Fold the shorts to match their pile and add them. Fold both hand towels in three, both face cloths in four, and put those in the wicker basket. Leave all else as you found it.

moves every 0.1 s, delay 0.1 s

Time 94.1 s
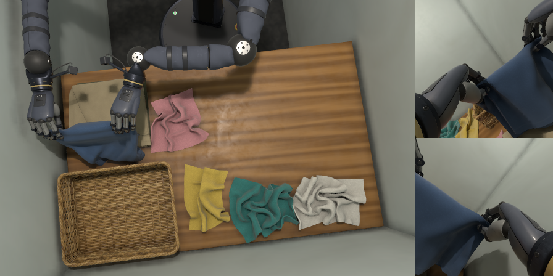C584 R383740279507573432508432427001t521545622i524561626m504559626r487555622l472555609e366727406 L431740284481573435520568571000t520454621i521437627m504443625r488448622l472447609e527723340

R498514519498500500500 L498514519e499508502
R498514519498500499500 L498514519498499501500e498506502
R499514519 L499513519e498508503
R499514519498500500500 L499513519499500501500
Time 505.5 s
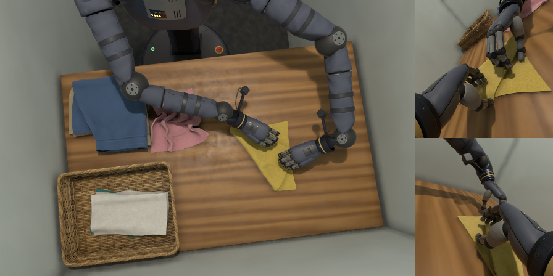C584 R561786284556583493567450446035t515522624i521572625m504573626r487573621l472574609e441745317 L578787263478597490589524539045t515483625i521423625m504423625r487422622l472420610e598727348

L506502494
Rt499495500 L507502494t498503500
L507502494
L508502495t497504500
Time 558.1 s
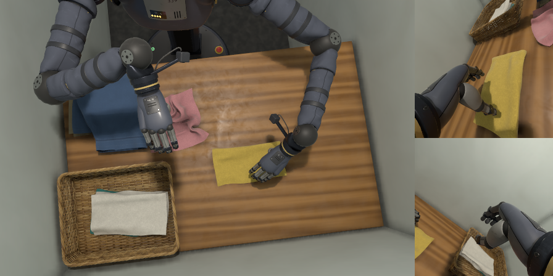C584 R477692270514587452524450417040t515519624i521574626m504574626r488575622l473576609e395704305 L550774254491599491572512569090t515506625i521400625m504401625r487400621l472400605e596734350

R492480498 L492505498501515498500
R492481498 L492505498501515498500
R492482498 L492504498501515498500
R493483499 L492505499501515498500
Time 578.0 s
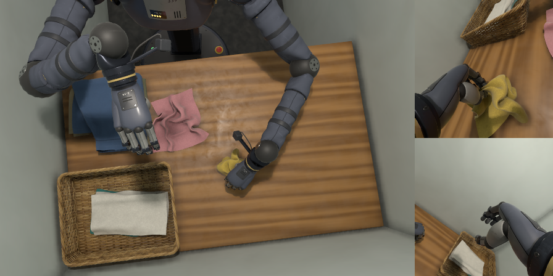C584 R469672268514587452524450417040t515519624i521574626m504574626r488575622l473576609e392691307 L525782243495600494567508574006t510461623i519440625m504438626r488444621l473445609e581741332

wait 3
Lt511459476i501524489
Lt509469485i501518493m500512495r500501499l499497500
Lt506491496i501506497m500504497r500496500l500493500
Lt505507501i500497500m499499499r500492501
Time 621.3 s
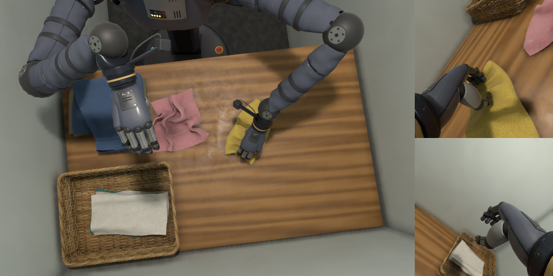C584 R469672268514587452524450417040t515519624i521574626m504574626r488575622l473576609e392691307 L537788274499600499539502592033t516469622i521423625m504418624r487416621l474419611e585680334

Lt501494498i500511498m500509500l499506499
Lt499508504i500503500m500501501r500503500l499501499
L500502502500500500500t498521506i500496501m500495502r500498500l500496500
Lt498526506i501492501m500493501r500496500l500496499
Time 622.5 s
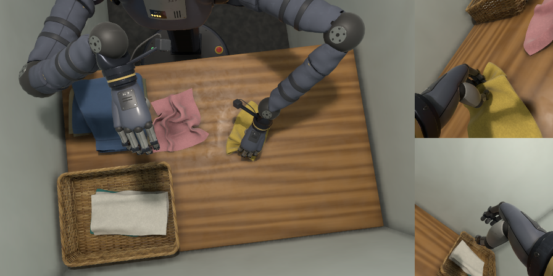C584 R469672268514587452524450417040t515519624i521574626m504574626r488575622l473576609e392691307 L537788274499600498539502592011t516458619i520435624m504430623r487429621l472428609e586681334

L501502501500500501500t504477487i500520493m500509498r500505500l500505500
L501502501499500501500t504476486i500521493m500510497r500505500l500505500
Lt504475486i499522493r500505500l500504500
hold
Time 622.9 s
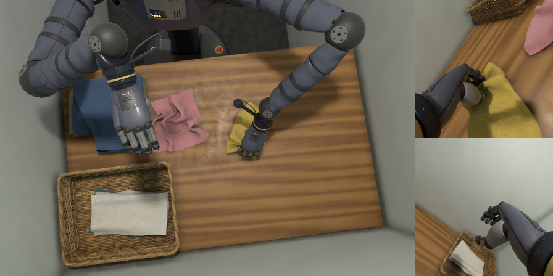C584 R469672268514587452524450417040t515519624i521574626m504574626r488575622l473576609e392691307 L537788274498600496539504592005t516454619i521435624m504434623r487434622l472433609e588682335

L500502501500500500500t504474485i499523492m501510497r500504500l500503500
L500502501499500500500t505473484i500524491
Lm501510497
Li501524491m500510497r501503500l500502500
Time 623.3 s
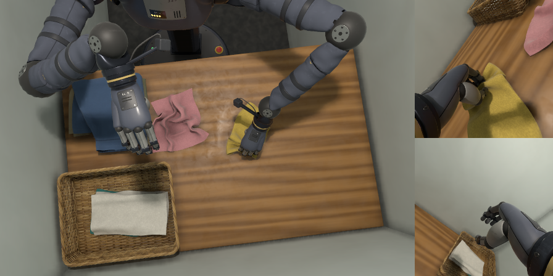C584 R469672268514587452524450417040t515519624i521574626m504574626r488575622l473576609e392691307 L537788274498600495539505592004t515454619i519435625m504436624r487437622l472436609e589683336

Lt505472483
Li500525491m500511496
Lr500503499l501501500
Lt505471482m501511496
Li500526490m501511496r500503499l500501500
Ll500501500
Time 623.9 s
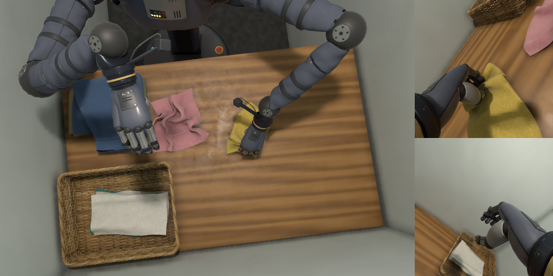C584 R469672268514587452524450417040t515519624i521574626m504574626r488575622l473576609e392691307 L537788274498600495539506592003t515454620i519435625m503437624r487439622l473438609e589683336

Lm501511496l500501500
Lt507469481r500503500l500501500
Lm501511496
Ll500501500
hold
L501500501i504526490m501512495
L501496502500499501500
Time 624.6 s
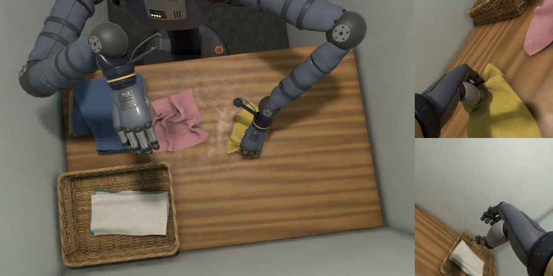C584 R469672268514587452524450417040t515519624i521574626m504574626r488575622l473576609e392691307 L537788274498600495539506592003t514455620i516436625m504437625r487440622l472440609e589683336

L502490505499499501500
L503483507498499501500t507468480r500503499l500501500
L503479509498499501500i504526489e505485516
L504478511498499501500e505485518
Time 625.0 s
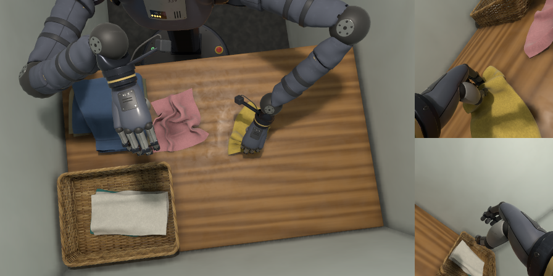C584 R469672268514587452524450417040t515519624i521574626m504574626r488575622l473576609e392691307 L538783275497600493538507592003t514455621i516436625m504438625r487441622l472441609e591681340

L505479511497499501500e508488522
L507481512496499501500
L508482513496499501500i501527489
L508482514496499501500
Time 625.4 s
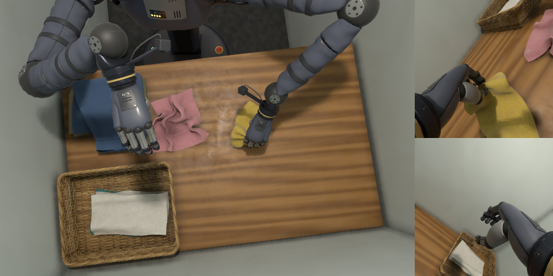C584 R469672268514587452524450417040t515519624i521574626m504574626r488575622l473576609e392691307 L540774280496599488536512592003t515454621i519436626m504437625r487442622l472441609e594676350

L509483515496499502500m500513495
L509484515496499502500t503468480l500501500
L509485516497499501500
L510486516497499501500t503467480r500502500
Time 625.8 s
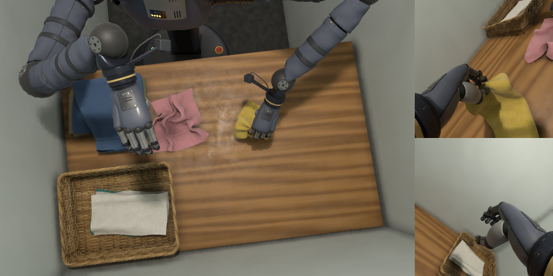C584 R469672268514587452524450417040t515519624i521574626m504574626r488575622l473576609e392691307 L544767286493598482534519592002t519455621i525438626m504439625r487442622l472442609e600676364

L509487514497499501500t503467479
L507490511498500501500
L505493508499500500500t503467479i495526489m501513495l500501500
hold
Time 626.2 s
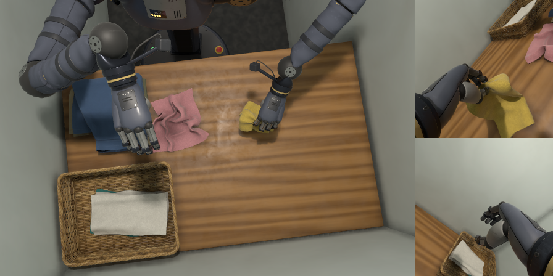C584 R469672268514587452524450417040t515519624i521574626m504574626r488575622l473576609e392691307 L548762292492597478533524591001t519454621i525438626m504439625r487443622l472442609e601674375

L500499500500500500500t503467479i496527488r501502499
Li501528488m501512494
L500500500t505466479
hold
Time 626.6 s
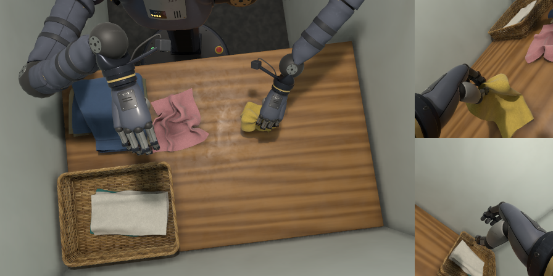C584 R469672268514587452524450417040t515519624i521574626m504574626r488575622l473576609e392691307 L548761293492597477533524591001t517454621i521437626m504440625r488444622l472443609e601674377

hold
Lm501513494l500501500
Lt504466478r500502500e504508504
Le507515508
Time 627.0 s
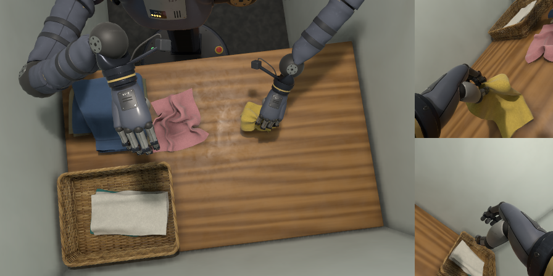C584 R469672268514587452524450417040t515519624i521574626m504574626r488575622l473576609e392691307 L548761293492597477533524591001t518454622i522437626m504439625r488444622l472444609e601673377

Le507517509
Le506517508
Le506518508
Le506519508
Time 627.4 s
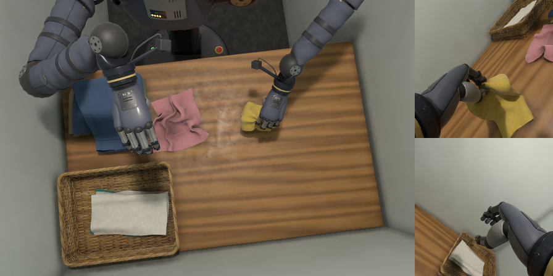C584 R469672268514587452524450417040t515519624i521574626m504574626r488575622l473576609e392691307 L548761293492597477533524591001t518454622i522437626m504439626r488445622l472444609e604680380

Le506520508
Le505520507
Le504519506
Le504518507
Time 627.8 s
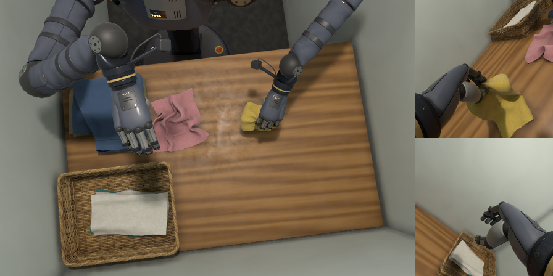C584 R469672268514587452524450417040t515519624i521574626m504574626r488575622l473576609e392691307 L548761293492597477533524591001t518454622i522437626m504439626r488445622l472444609e606688384

Le503517506
Le503516506
Le502514504
Le502511504
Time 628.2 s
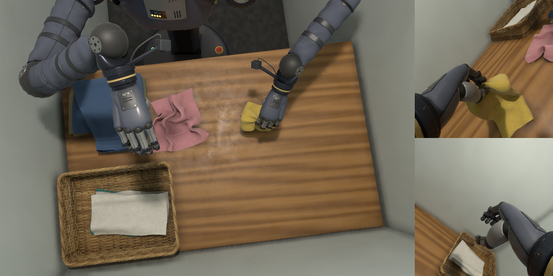C584 R469672268514587452524450417040t515519624i521574626m504574626r488575622l473576609e392691307 L548761293492597477533524591001t518454622i522437626m504439626r488445622l472444609e608696386

Le501511503
Le501511503
hold
hold
